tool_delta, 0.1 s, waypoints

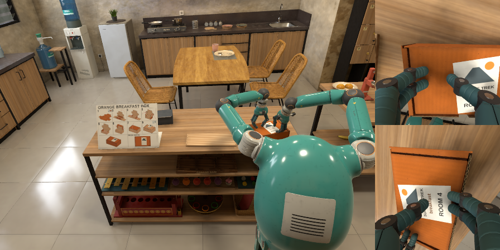R 535 911 1340, -12 93 34, 32 36 -87, 30, tips 0 -23 145, 12 24 147, -12 25 147. L 432 917 1384, 0 100 1, 99 0 16, 28, tips 0 23 145, 12 -22 146, -12 -22 146. Base. Camera 1813, -3 54 84, 100 6 0

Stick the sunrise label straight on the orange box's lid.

R499496502501500500483t500500500i500494498m500492498 L500501508500499501499t500500500i500502501m500500501 B500500500
